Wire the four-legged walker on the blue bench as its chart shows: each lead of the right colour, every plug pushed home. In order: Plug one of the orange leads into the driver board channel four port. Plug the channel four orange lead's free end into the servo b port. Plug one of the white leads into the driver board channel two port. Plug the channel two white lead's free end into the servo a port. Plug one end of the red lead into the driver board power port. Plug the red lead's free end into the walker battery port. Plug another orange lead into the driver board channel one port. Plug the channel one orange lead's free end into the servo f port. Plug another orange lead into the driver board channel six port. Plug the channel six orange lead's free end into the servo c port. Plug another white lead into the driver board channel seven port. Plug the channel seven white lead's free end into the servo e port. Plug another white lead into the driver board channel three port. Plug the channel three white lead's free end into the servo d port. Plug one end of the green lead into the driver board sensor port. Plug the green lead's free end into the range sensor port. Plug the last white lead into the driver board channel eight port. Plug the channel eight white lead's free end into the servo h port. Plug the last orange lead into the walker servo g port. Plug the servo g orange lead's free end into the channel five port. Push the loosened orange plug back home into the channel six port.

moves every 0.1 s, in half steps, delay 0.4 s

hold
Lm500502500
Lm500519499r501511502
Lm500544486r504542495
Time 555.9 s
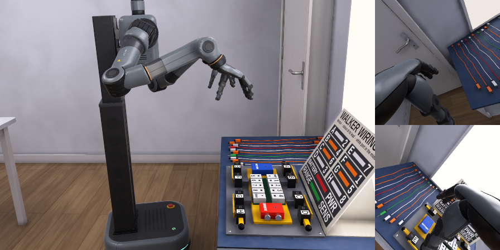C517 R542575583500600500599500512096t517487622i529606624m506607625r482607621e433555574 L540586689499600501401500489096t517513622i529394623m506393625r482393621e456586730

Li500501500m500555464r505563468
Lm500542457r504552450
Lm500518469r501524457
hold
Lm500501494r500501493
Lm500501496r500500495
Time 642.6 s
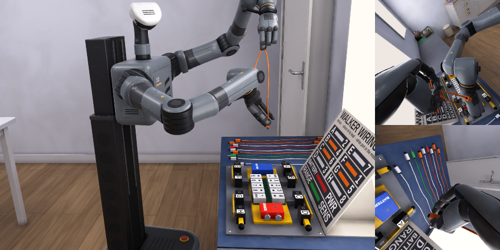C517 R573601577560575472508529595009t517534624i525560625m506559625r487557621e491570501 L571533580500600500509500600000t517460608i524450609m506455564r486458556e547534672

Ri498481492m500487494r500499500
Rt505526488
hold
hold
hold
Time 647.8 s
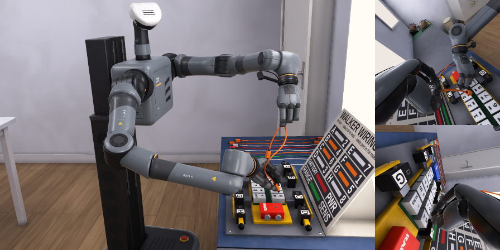C517 R565634509567574501513486598000t517541622i524550622m506560625r487551621e447592494 L577589526500600500509500600000t517460608i524450609m506455564r486458556e540552627

hold
Rt503518492i499492496m500485492
Rt501508497i500497498m500493497
Rt500499500i500501500m500501500
Rt500499500r500501500
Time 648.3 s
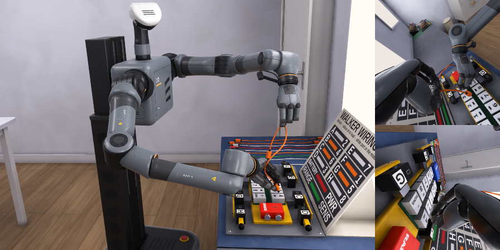C517 R565634509567574501513486598000t517541622i524550622m506560625r487551621e447592494 L577589526500600500509500600000t517460608i524450609m506455564r486458556e540552627

Rt500498500i500503501m500501500r500503500
Rt500498500i500503501m500501500r500504500
Rt500495500i501506501m500504499r499506500
Rt499487501i501513502m500509499r499511500
Rt499487501i501515502r499515500
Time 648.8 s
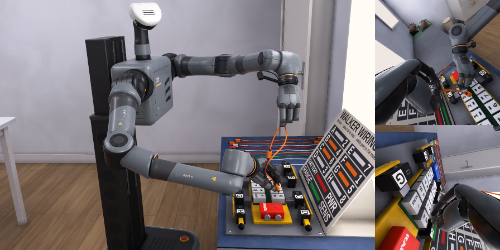C517 R565634508567574501513486598001t517539623i524550622m506562626r487551621e447592494 L577589526500600500509500600000t517460608i524450609m506455564r486458556e540552627

Rm500504500
Rt500496500i501506501
hold
hold
Ri500501500
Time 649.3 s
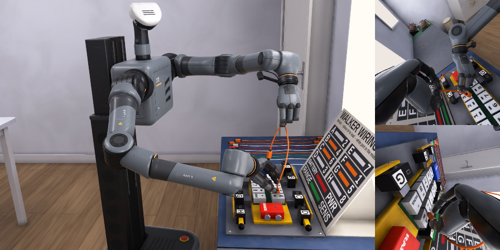C517 R565634509567574501513486598018t517530623i525561623m506568625r486561621e447592494 L577589526500600500509500600000t517460608i524450609m506455564r486458556e540552627

hold
hold
hold
hold
R498498500
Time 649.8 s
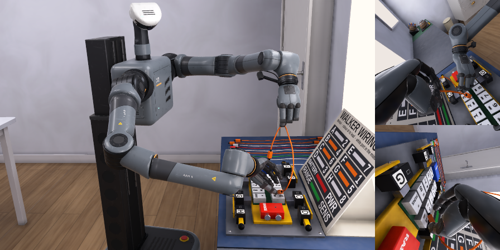C517 R565634509567574501513486598029t517524623i526569625m506571625r485570621e447592494 L577589526500600500509500600000t517460608i524450609m506455564r486458556e540552627

R492484502
R484464503
R474444501 L498496500
R466430503 L496492500
R462418505 L496486498
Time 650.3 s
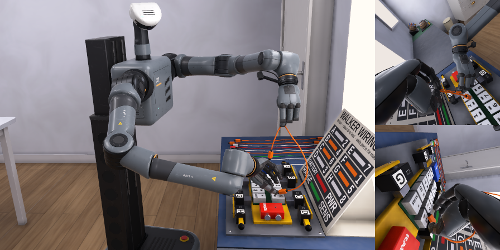C517 R565634508567574501513486598030t517524623i526570625m506571625r485570621e447592494 L577589526500600500509500600000t517460608i524450609m506455564r486458556e540552627

R460408508 L496482494
R461404515 L496476492
R465408529498500502500 L494468492
R482424557494502502500 L492462492
R499446584490504502500e508444492 L492458492
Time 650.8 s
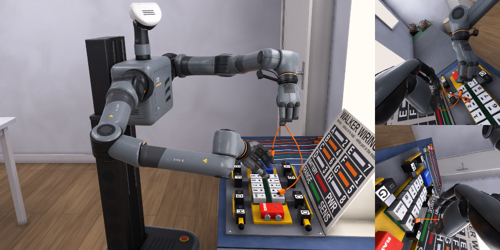C517 R557618509567574501514486598030t517524623i526570625m506570625r485570621e438583490 L577588526500600500509500600000t517460608i524450609m506455564r486458556e540552627

R514466600488504504500e528446493 L492450492500498500500e486468489
R522480605488504504500e548448488 L492446496
R524486605488504502500e562470490 L492444502500498500500
R524488605488504502500e580504495 L490446508500496500500
R526488607488504502500e594518498 L491446514500494500500
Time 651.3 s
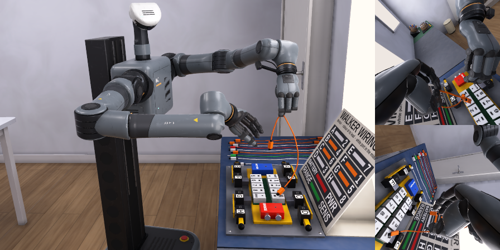C517 R550596521566575496516491598030t517524623i526570625m506570625r485570621e432566488 L575579523500600500509500600000t517460608i524450609m506455564r486458556e537547623

R526488607488506502500e610520508 L491450522500494500500
R526486609488506504500 L493454532500494500500
R524488607488504504500 L493458538500492500500
R522488597490504502500 L496460544500492500500
R517490583492504502500 L496464550500492502500
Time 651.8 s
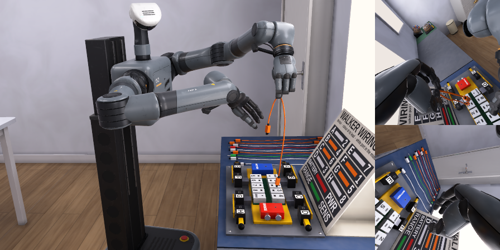C517 R556592549563576483521504598030t517524623i526570625m506570625r485570621e451560486 L572563524500600500506500600000t517460608i524450609m506455564r486458556e537539624

R514492566494502502500 L494468554500490502500
R510494550494502500500 L496472556500490500500
R505496528 L496472556500490500500e514488560
L496474558500490502500
L496474558502490502500
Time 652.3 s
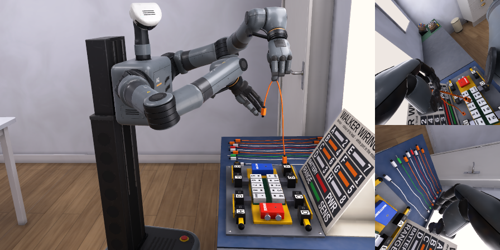C517 R562589576560575472525515596030t517524623i526570625m506570625r485570621e482563495 L571552535500600500498500600000t517460608i524450609m506455564r486458556e543535637

L498474558502490500500
L498474558500490500500
L498476560500490502500
L498476558502490502500
L498476554502490500500
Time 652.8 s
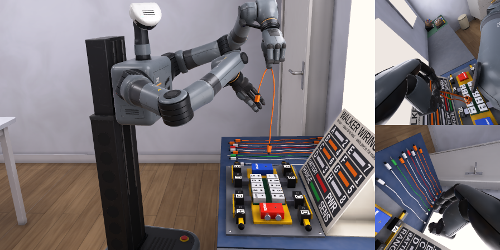C517 R564588583559575469526518595030t517524623i526570625m506570625r485570621e490563499 L570545551500600500488500599000t516460608i524450609m506455564r486458556e547534654

L496476548500490500500e494488544
L498480544500492500500e494488540
L500482540500494500500
L499486532500494502500
L499490526502496502500
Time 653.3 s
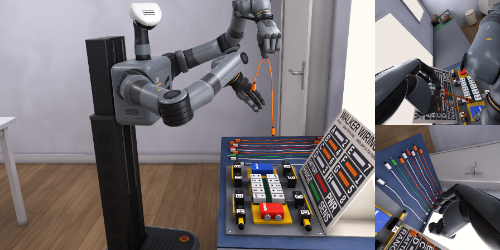C517 R564588583559575470526518595030t517524623i526570625m506570625r485570621e490563499 L569538567500600500478500598000t516460608i524450609m506455564r486458556e547532668

L499490520502496500500
L499492514
L498496510
L500498506
hold
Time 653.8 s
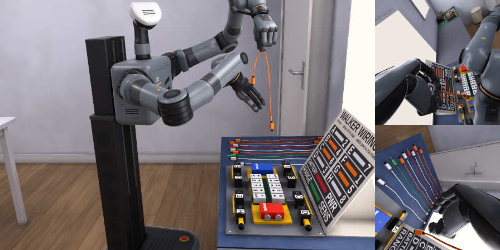C517 R564588583559575470526518595030t517524623i526570625m506570625r485570621e490563499 L569534578500600500472500596000t516460608i524450609m506455564r486458556e545531676

hold
hold
hold
hold
hold
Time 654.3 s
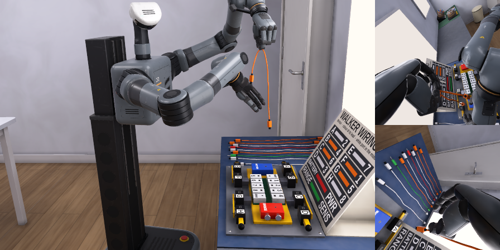C517 R564588583559575470526518595030t517524623i526570625m506570625r485570621e490563499 L569533580500600500471500596000t516460608i524450609m506455564r486458556e545530678

hold
hold
hold
hold
hold
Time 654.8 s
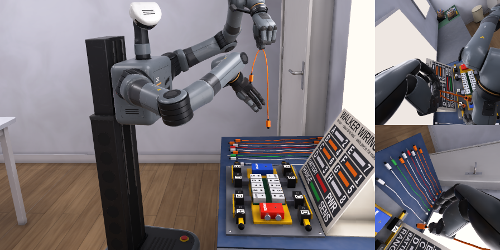C517 R564588582559575470526518595030t517524623i526570625m506570625r485570621e490563499 L569533580500600500471500596000t516460608i524450609m506455564r486458556e545530678

hold
hold
hold
hold
hold
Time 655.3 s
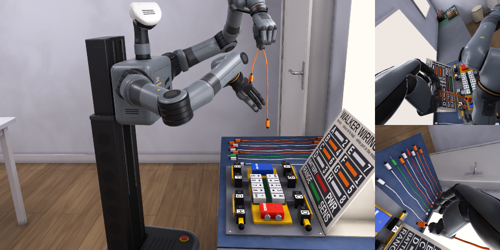C517 R564588582559575470526518595030t517524623i526570625m506570625r485570621e490563499 L569533580500600500471500596000t516460608i524450609m506455564r486458556e545530678

hold
hold
hold
R514518491496494504500t500499500 L500500502500506500500
R527536485492488506500 L502500502500512500500
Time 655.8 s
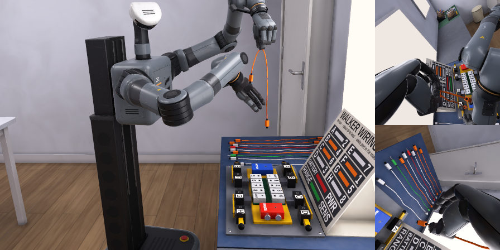C517 R564588582559575470526518595030t517524623i526570625m506570625r485570621e490563499 L569533580500600500471500596000t516460608i524450609m506455564r486458556e545530678

R535546481490486504500 L504500502500516500500
R537546479490484504500 L504500504500522500500
R529538483492486504500 L504500504500526500500
R520530487494490502500 L502500504500526500500
R512514494496494502500 L502498504500524500500
L502500504500520500500
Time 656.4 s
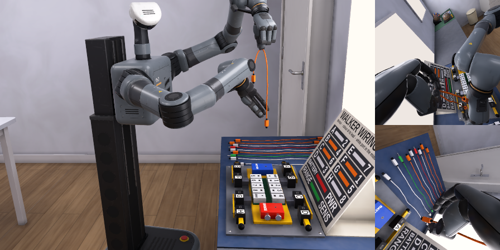C517 R569595580559575470519523595030t517523623i526570625m506570625r485570621e490565500 L569533580500600500478500598000t516460608i524450609m506455564r486458556e545531678

R500500500 L502500504500516500500
L502498502500512500500
L500498500
L498500500500502500500
hold
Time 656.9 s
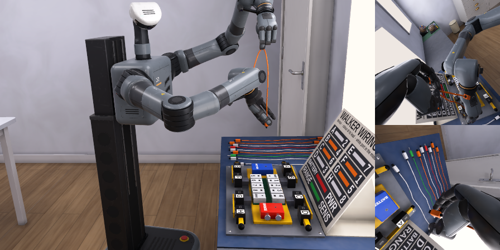C517 R574601577559575471510529595030t517523623i526570625m506570625r485570621e492568501 L570533581500600500501500600000t516460608i524450609m506455564r486458556e547533675

hold
hold
hold
hold
hold
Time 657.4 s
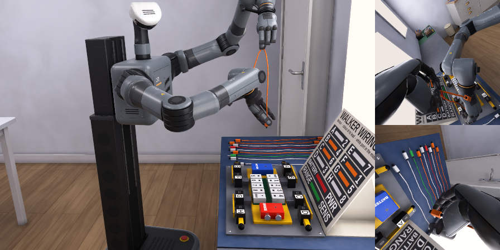C517 R574602577559575471510529595030t517523623i526570625m506570625r485570621e492568501 L570533582500600500507500600000t516460608i524450609m506455564r486458556e547534674

R496498504502498498500t500503500i500497500m500496500r500497500
R496496506504496498500t500505500i499495500m500494500r500495500
R496498504i499495500m500494500r500495500
R498500502t500504500i499494500m500494499r500495500
Rt500504500i499494500m500494500r500495500
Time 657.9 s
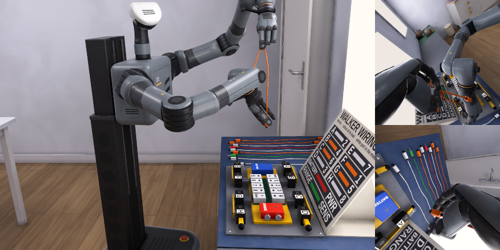C517 R574602577559575471510529595030t517523623i526570625m506570625r485570621e492568501 L570533582500600500507500600000t516460608i524450609m506455564r486458556e547534674

Rt500504500i499494500m500494500r500495500
Rt500504500i499494500m500495500r500494500
Rt500504500i499494500m500494500r500494500
Rt500504500i499493500m500494500r501494500
Rt500499500i500499499m500494500r501494500
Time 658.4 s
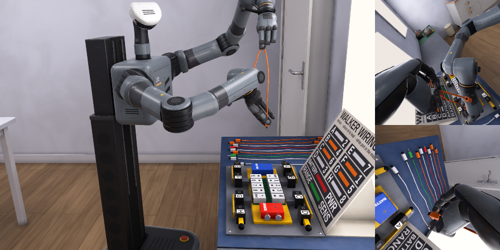C517 R573601578560575474509527596016t517529623i525562625m506562625r486563621e491568501 L570533582500600500507500600000t516460608i524450609m506455564r486458556e547534674

Rt502512496i499492496m500498498r501494500
Rt503525490i499486493m500497496
Rt505533485i498481491m500496496
Rt505529487i498480491
Rt507526489i498478490m500496498
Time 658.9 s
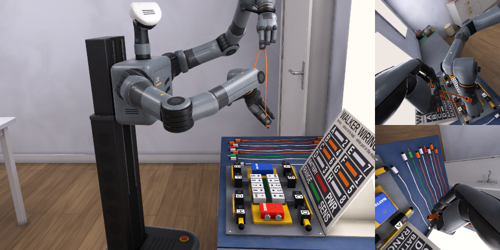C517 R573601578560575474509527596007t516531624i524556626m506554625r487554621e491568501 L570533582500600500507500600000t516460608i524450609m506455564r486458556e547534674

Rt508524490i498476489m500495498r500499500
hold
hold
hold
R500500496502500500500 L500500496
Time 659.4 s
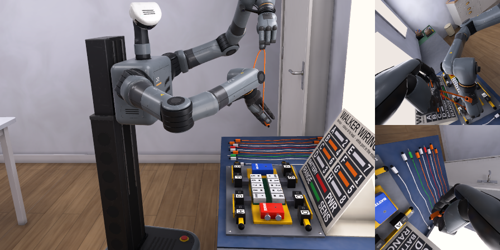C517 R573601578560575474509527596000t513539621i524558625m506552623r487550621e491568501 L570533582500600500507500600000t516460608i524450609m506455564r486458556e547534674

R497502476508504502500 L499506478
R496504450514508503500t509524489m500496498 L500514458
R493506428520510505500 L502524440e502498460
R493508414524512505500 L505532432e502500454
R492508406526514507500 L509540428e502506448
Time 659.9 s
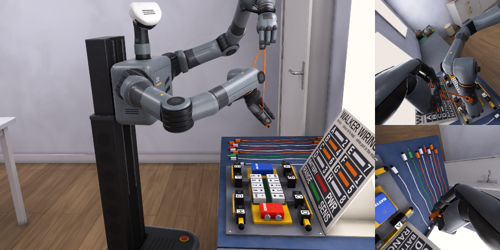C517 R573601578560575474509527596000t514539622i524558625m506551623r487549621e491568500 L570533582500600500507500600000t516460608i524450609m506455564r486458556e547534674

R492508402528514507500i498474488m500497498 L511546428
R492510400530514507500 L513548429
R492510398530514507500 L513550427
R490510398528514507500 L513552427
R490510400528514509500 L513550427
